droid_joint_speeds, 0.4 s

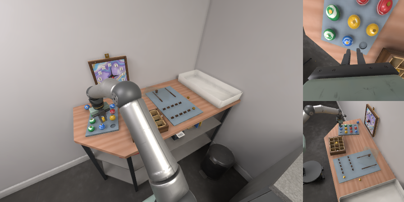R joints -4 46 15 75 -12 61 8, 651 137 101, 0 0 -100, 21 -98 0, 19. Torso joints 530. Camera 8 109 703, 69 -37 -62, -47 -88 0

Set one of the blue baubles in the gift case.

[-0.09, 0.15, 0.00, -0.17, -0.03, 0.03, -0.01, 0.83, 0.000]
